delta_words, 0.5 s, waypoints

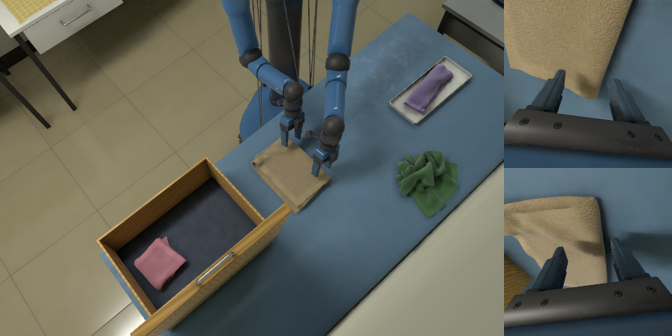R 55 1548 869, -5 91 -41, 73 31 61, 66. L 170 1550 731, -14 94 -30, 73 30 61, 66. Base. Camera 2425, -6 90 43, 100 7 0

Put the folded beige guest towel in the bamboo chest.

R left 4 down 30 near 2 tipaway 0 close 4 L left 4 down 32 near 4 tipaway 0 close 4 B500499500
